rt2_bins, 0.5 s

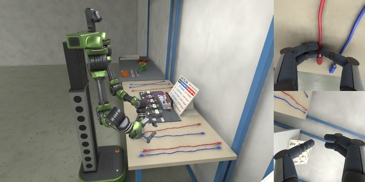R 406 -611 281, 97 18 -17, 8 42 91, 23, tips 0 -21 129, 12 20 131, -12 20 130. L 368 -294 0, -6 2 -100, 10 -99 -3, 5, tips 0 11 129, 12 -11 130, -12 -11 131. Base. Camera 229 -1274 804, 10 91 -40, 99 -11 0

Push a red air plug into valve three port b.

0 128 128 128 128 128 128 207 128 128 128 128 128 128 128 128 128 128 128 130 128 128 128 254 128 129 129 128 131 128 128 127 128 128 128 128
